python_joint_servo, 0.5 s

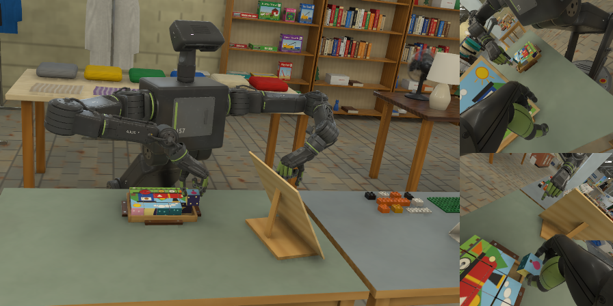R joints 101 58 -109 139 80 -42 14, 302 -91 98, -3 2 -100, 33 94 1, 23, tips 15 19 125, 15 70 125, 6 43 70, -10 40 63, -21 40 56. L joints 97 73 -101 110 127 -75 -79, 349 262 106, -1 0 -100, 33 94 0, 34, tips 15 -13 125, 15 -80 125, 6 -43 74, -9 -41 65, -22 -39 60. Torso joints 322. Base. Camera 1542 -832 742, -78 54 -33, 54 84 11
right.servo_j([1.761, 1.016, -1.906, 2.432, 1.394, -0.737, 0.243])
right.gripper.move(0.023)
right.move_thumb(0.015, 0.019, 0.125)
right.move_index(0.015, 0.070, 0.125)
right.move_middle(0.006, 0.043, 0.070)
right.move_ring(-0.010, 0.040, 0.063)
right.move_little(-0.021, 0.040, 0.056)
left.servo_j([1.688, 1.266, -1.771, 1.920, 2.211, -1.309, -1.371])
left.gripper.move(0.034)
left.move_thumb(0.015, -0.013, 0.125)
left.move_index(0.015, -0.080, 0.125)
left.move_middle(0.006, -0.043, 0.074)
left.move_ring(-0.009, -0.041, 0.065)
left.move_little(-0.022, -0.039, 0.060)
torso.move(0.322)
base.move(0.000, 0.000, 0.000)

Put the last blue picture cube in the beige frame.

right.servo_j([1.757, 1.018, -1.903, 2.437, 1.393, -0.744, 0.254])
right.gripper.move(0.008)
right.move_thumb(0.016, 0.024, 0.124)
right.move_index(0.016, 0.066, 0.125)
left.servo_j([1.689, 1.266, -1.771, 1.921, 2.211, -1.310, -1.370])
left.move_index(0.015, -0.081, 0.125)
left.move_little(-0.021, -0.039, 0.060)
torso.move(0.321)
